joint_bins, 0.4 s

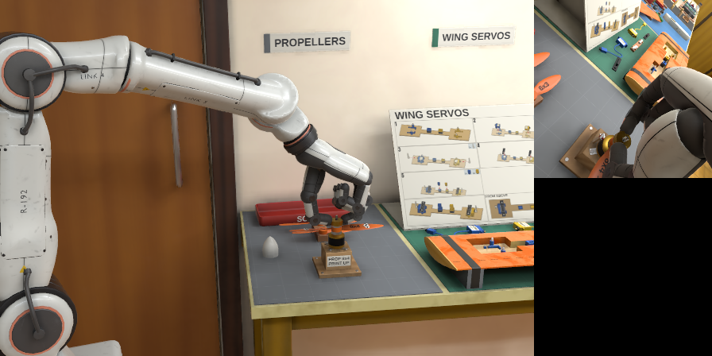R joints -16 0 108 -31 45 18, 620 132 91, 0 -2 -100, 100 -5 0, 6, tips 28 46 154, 25 84 157, 9 64 89, -14 61 79, -32 59 72. Torso joints 360. Camera 189 -828 517, 27 92 -29, 96 -30 -3

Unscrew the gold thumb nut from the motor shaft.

143 129 127 195 118 26 0 127 119 132 127 135 133 128 128 128 128 128 128 128 128 128 128
